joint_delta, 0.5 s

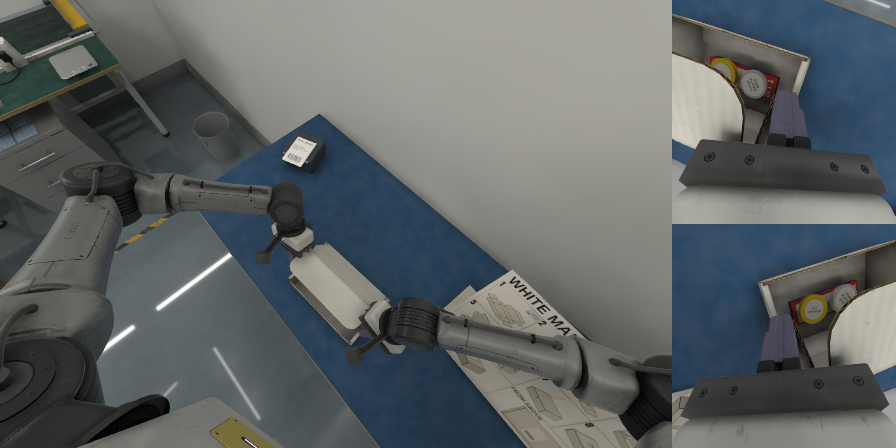R joints 70 27 -113 121 64 -50 117, 289 -11 157, -18 37 -91, 34 89 30, 0. L joints 52 54 -82 112 85 -77 42, 355 223 157, -34 -23 -91, 16 94 -30, 0. Torso joints 492. Base. Camera 214 30 820, 37 21 -90, 48 -88 0

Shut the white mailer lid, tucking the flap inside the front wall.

R436454462528222378650500 L421557488569313663511501 B500500500
